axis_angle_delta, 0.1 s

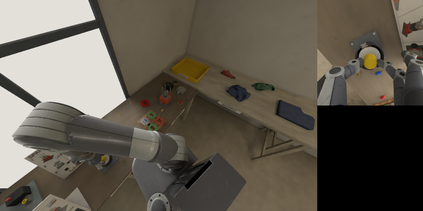R 375 362 910, 5 -1 -100, 97 -24 5, 33, tips 0 -29 175, 30 94 176, 0 27 178, -30 95 177. Base. Camera 0 113 1786, 48 -35 -80, -59 -81 0

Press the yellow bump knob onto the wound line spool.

position: 0.0 0.0 -0.5; rotation: -0.08 0.12 -0.99 0.1; gripper: 1.8; thumb: 0.0 2.3 -0.8; index: 0.0 0.0 0.0; middle: 0.0 -3.6 -1.5; ring: 0.0 0.0 0.0
base: 0.0 0.0 0.0
